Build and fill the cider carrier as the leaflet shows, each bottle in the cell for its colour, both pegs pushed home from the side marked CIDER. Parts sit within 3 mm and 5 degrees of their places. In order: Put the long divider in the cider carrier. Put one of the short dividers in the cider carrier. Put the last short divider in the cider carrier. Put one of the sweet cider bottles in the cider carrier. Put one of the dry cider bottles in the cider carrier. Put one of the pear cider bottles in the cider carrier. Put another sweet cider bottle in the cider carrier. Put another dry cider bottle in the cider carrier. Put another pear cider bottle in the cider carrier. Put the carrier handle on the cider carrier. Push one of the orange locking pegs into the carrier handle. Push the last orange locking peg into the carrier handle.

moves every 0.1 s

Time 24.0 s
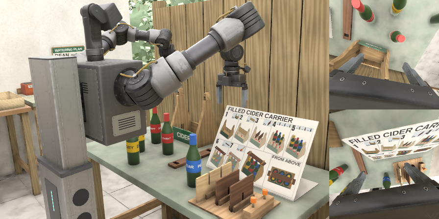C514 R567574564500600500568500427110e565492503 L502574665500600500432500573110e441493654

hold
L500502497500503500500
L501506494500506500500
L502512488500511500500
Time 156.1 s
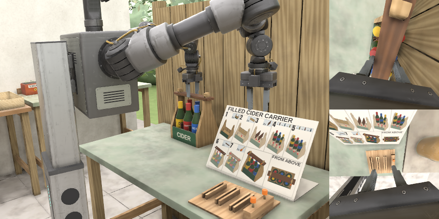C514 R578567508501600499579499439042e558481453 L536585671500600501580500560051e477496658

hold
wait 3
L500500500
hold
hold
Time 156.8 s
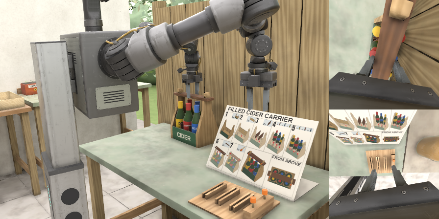C514 R578566508501600499579499439042e558481453 L536585671500600501580500560051e477497658

hold
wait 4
R500506498502497499500 L500500500500500500515
R501513495504493497500 L500498500
R502521491507488496500 L500490500
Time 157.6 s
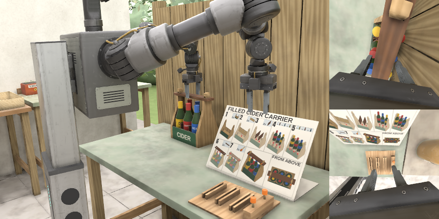C514 R579569507503600502582499443042e558483450 L536585671500600500580500560066e477497658

R503525489509485495500 L499480499
R502529487511484495500 L493470497
R502529487511483495500 L485466496
R501529488511483496500 L469472493
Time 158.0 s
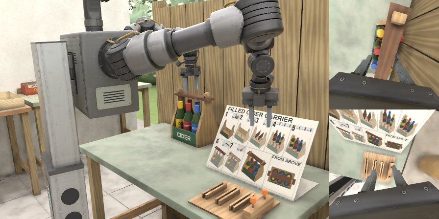C514 R580580502507598517593500463042e556493437 L532574670500600501580499560066e474491659

R501528489511483496500 L455482490
R500528489512483497500 L446489489e447485530
R500528489512483497500 L444490488e447487526
R500528489512483498500 L445490487e450482518
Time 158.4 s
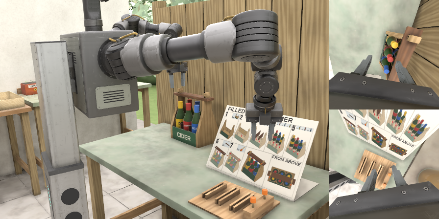C514 R580591498506594533599500484042e551503424 L512569666501600501580499560066e456484670

R501529488512483499500 L448491487e453484514
R501529488512483500500 L455492489
R500528488512483500500 L466495492
R499528489512483501500e494522491 L480498496
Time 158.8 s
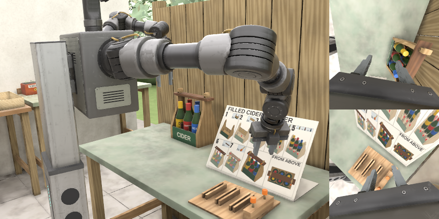C514 R579602494497588548600500507042e547511418 L496566663501600501580499560066e440480675

R499528488512483502500e497523495
R499528487512484502500
R499528487512484503500
R498528487511483504500
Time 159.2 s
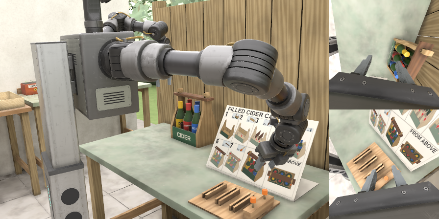C514 R579613489482579559596500529042e547519417 L496566662500600501580500560066e438480675

R498527488511483504500
R498522490509486503500
R499517492507490503500
R499509495503494502500
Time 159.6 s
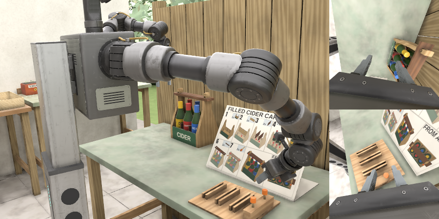C514 R578621485468571563589500545042e551525424 L496566663500600501580500560066e438480675

hold
R500500500500500500500
hold
R500500500
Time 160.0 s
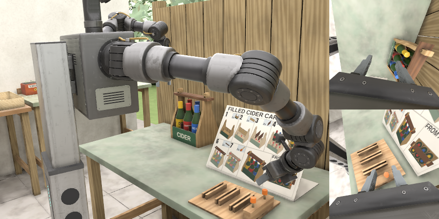C514 R578622485467571563589500546042e552526425 L496566663500600501580500560066e438480675

R500505500
R501515500
R501523501
R500526501
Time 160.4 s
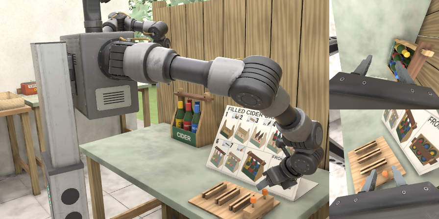C514 R578626485467571563589500546042e553529427 L496566662500600501580500560066e438480675

R500521500
R500511500500501499500
hold
hold
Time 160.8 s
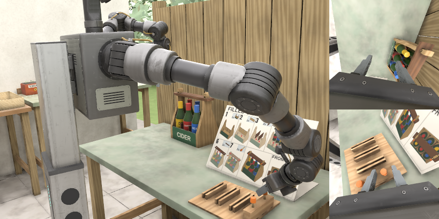C514 R578632485468571563589500546042e553533429 L496566662500600501580500560066e438480675

R499500499500500500460
R500500499500500500460
R500500499500500500460
R500500500500500500470
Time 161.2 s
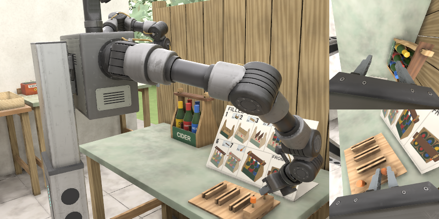C514 R579632485468571563589500546017e553533429 L496566663500600501580500560066e438480675

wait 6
R500500501
hold
hold
R500490500
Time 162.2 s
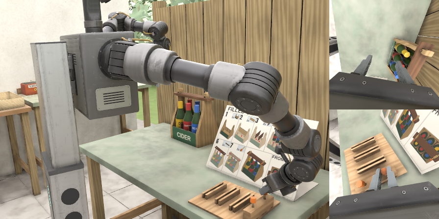C514 R578632485468571563589500546016e553533429 L496566662500600501580500560066e438480675

R500479501
R499471503500499499500
R496471508499498498500
R489476522496495494500
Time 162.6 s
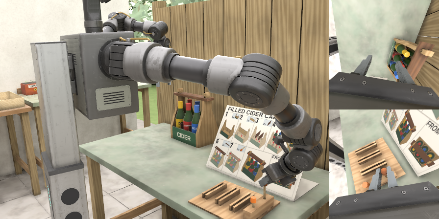C514 R578623486468571562589499546016e552527425 L496566662500600501580500560066e438480675

R483482537493491489500
R478485547492489486500
R477485550492488484500
R477485551493489483500
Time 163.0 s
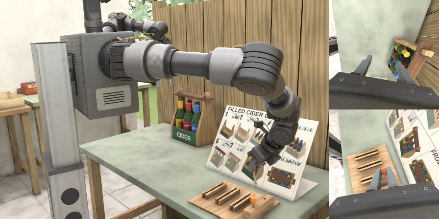C514 R571617502474582551581490558016e554521428 L496566663500600501580500560066e438480675

R477484552494488483500
R477484551495489483500
R478484552497488483500
R478484553498488482500
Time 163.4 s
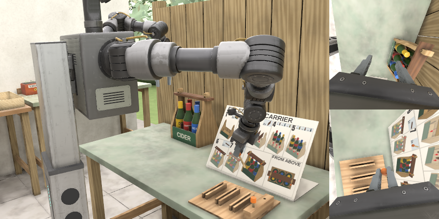C514 R564611520485589542569479569016e561517440 L496566662500600501580500560066e438480675

R478484553499488482500
R478483553500489482500e514487558
R478483553501489482500e511486562
R478482554503489482500e507485563
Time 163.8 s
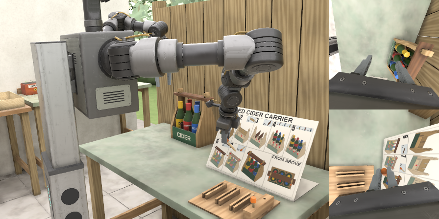C514 R556604543502592539549465580016e567512461 L496566662500600501580500560066e438480675

R477483555504488482500
R478482555505488483500
R478481556506488483500
R478481556507489483500
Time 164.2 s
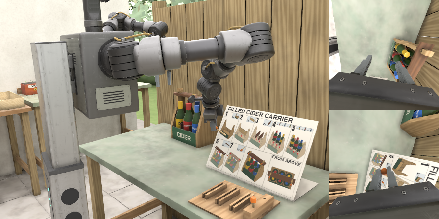C514 R549598561515588545529453583016e567508485 L496566663500600501580500560066e438480675

R478482557508489483500e487493562
R479482558509489484500e485495556
R481483559510488485500e485500548
R483484561511488486500e486508538
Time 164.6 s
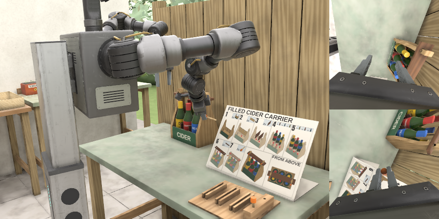C514 R541591584526579556505441581016e562507507 L496566663500600501580500560066e438480676

R486487561512489487500e487512533
R488488562513489488500
R489488564513489488500
R490489563513489489500e488518522
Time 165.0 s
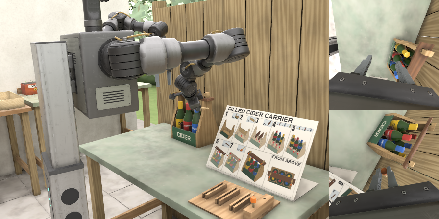C514 R536586608529565571482431570016e558512520 L496566663500600501580500560066e438480675

R490489562514489491500e488516522
R492491553513490493500e490513519
R494492541511492494500
R497495523
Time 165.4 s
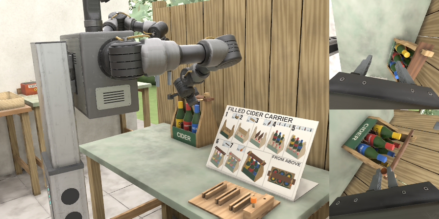C514 R533582632525548584464424554016e553517528 L496566663500600501580500560066e438480675

hold
hold
hold
hold
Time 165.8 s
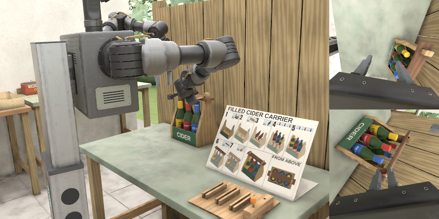C514 R532582634525545586462423552016e553518529 L496566662500600501580500560066e438480675

hold
hold
R501500499
hold
hold
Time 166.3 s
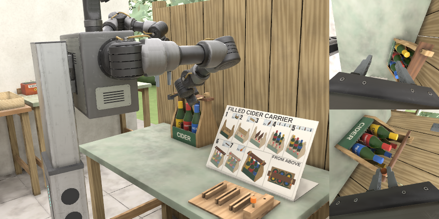C514 R533582634525545586462423552016e553518529 L496566663500600501580500560066e438480675

R500500500
hold
R501500501
R502500502
R504500504
R504500505501499500500
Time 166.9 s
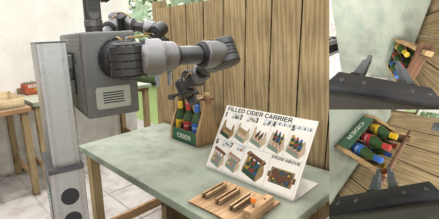C514 R534582635524545586462423552016e553518529 L496566663500600501580500560066e438480675

R505500505
R504500504
R505499504
R505499504
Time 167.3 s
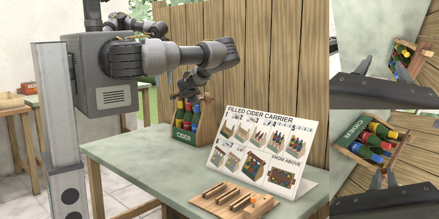C514 R535582637524545586461423551016e553519529 L496566663500600501580500560066e438480675

R505500504
R505500504
R505500504
R505499503
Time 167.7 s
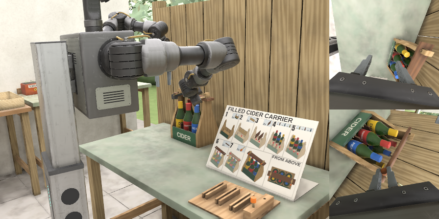C514 R537582638524545586461423551016e552519529 L496566663500600501580500560066e438480675

R505500503
R506500504
R506500504
R505500504
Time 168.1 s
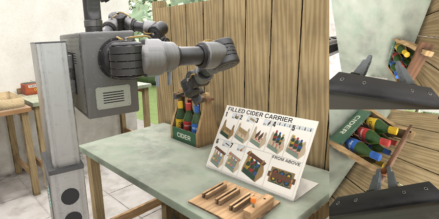C514 R540582640524545586461423551016e552519530 L496566663500600501580500560066e438480675

R504500504
R504500504
R504499503
R505499503e499496502
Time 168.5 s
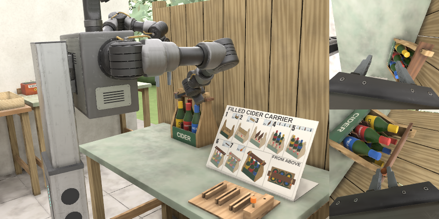C514 R541582641524545586461423551016e552519530 L496566663500600501580500560066e438480675

R506500504
R505500504
R505500504
R505500504
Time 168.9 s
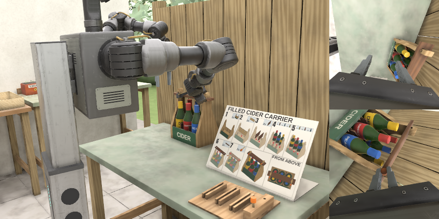C514 R543582643524545586461423551016e551519531 L496566663500600501580500560066e438480675

R505500504
R505500503
R504500502
hold
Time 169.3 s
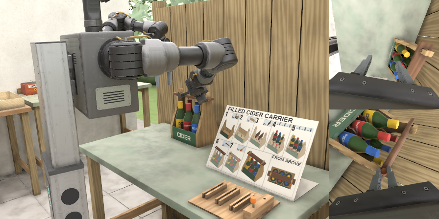C514 R545582644523545586461423551016e551519531 L496566663500600501580500560066e438480675

R502500501
hold
hold
R500500500
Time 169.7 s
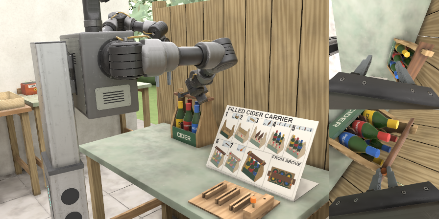C514 R545582644524545586461423551016e551519531 L496566662500600501580500560066e438480675

hold
hold
hold
R501500500500500500516
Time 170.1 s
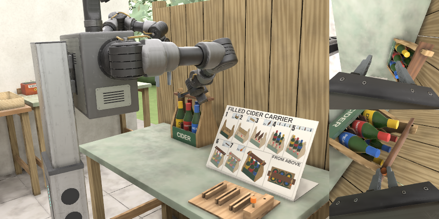C514 R545582644524545586461423551016e551519531 L496566662500600501580500560066e438480675

hold
hold
hold
R500499499
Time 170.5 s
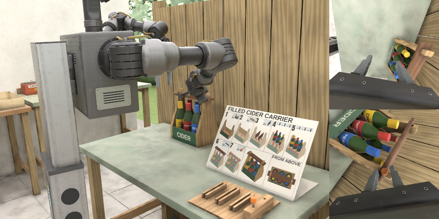C514 R545582644524545586462423551032e551519531 L496566663500600501580500560066e438480675

R498494491
R496489479
R497488464498501501500
R499493451494502503500e519481470
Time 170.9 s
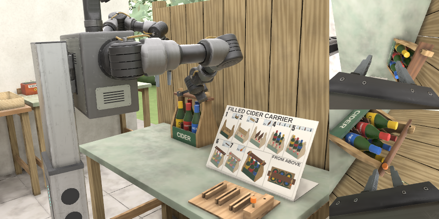C514 R544579637524545586462423551032e554516526 L496566663500600500580500560066e438480675

R504504443490504507500e518480469
R509513440487506509500e516483470
R512520439485508512500e514486469
R512520438485508513500e513486468
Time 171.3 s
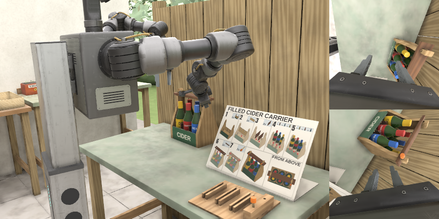C514 R546583612523562575477429566032e561509513 L496566663500600501580500560066e438480675

R511520438486507514500
R511520437486507514503
R512520437486507515500
R511520438487508516500e510495458
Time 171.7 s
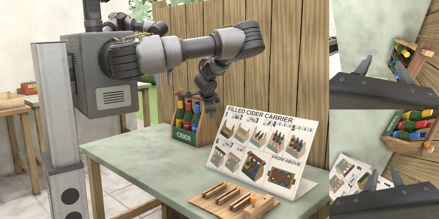C514 R549590591518576563494437577035e565507499 L496566662500600501580500560066e438480675

R511520439489508516500e509498455
R510519438489507517500e507499453
R510519438490507517500e505503450
R509518438491507518503e503506447
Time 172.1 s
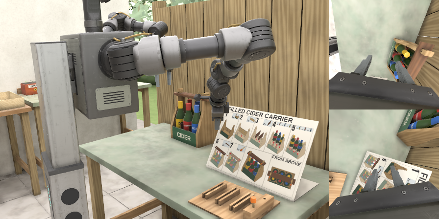C514 R553598565504587550517450585038e567506481 L496566663500600501580500560066e438480675

R509518439493507518500e501508444
R510517440494507518500
R510518440494507519500
R509517441495507519503
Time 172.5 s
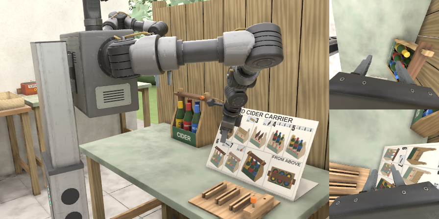C514 R556604542486589544536463586041e566510460 L496566662500600501580500560066e439480676

R509516441497508519500
R508515442498508519500e486516451
R509515441499507519500e486517454
R509515442500507519500
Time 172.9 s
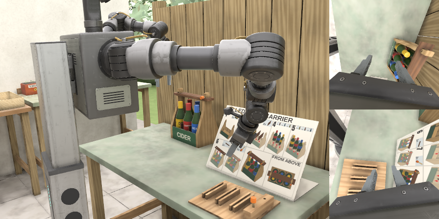C514 R559610519469584545552476582041e561516441 L496566662500600501580500560066e438480675

R510514442501507519500
R509515442501507519500
R509514443502507519500e488518478
R509514444503507519500e491518486
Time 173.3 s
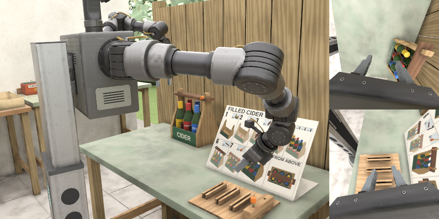C514 R561615500455574550563487576041e555522430 L496566662500600501580500560066e438480675

R510514444505508519500
R511513445506507518500
R509512453505506515500
R507509463504505512500
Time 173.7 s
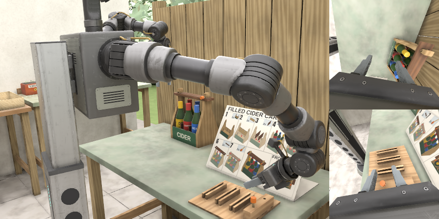C514 R565620477445557561573498569041e554529429 L496566662500600501580500560066e438480675

R503505478503503507500
hold
hold
hold
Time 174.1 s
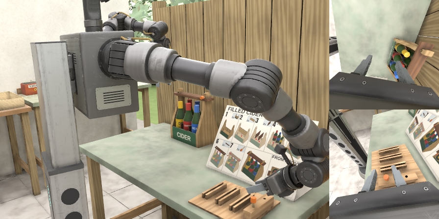C514 R565621473443553563574499567041e554532430 L496566662500600501580500560066e438480675

hold
hold
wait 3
R500509500500500501500
R500519500
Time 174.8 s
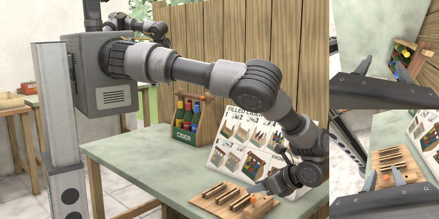C514 R565621473443553563574499567041e554532431 L496566662500600501580500560066e438480675

R499526499
R500524500
R500516500
hold
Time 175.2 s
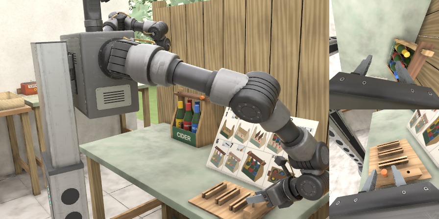C514 R565631473443553563574500567041e555540436 L496566662500600501580500560066e438480675

hold
R499500500500500500460
hold
hold
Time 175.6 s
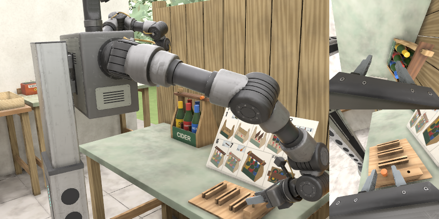C514 R565631473443553563574500567036e555540436 L496566662500600501580500560066e438480675

hold
hold
hold
hold
hold
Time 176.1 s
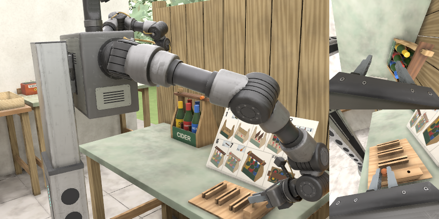C514 R565631473443553563574500567016e555540436 L496566662500600501580500560066e438480675

R500490500
R500479500
R500470502499499499500
R498469506497498497500
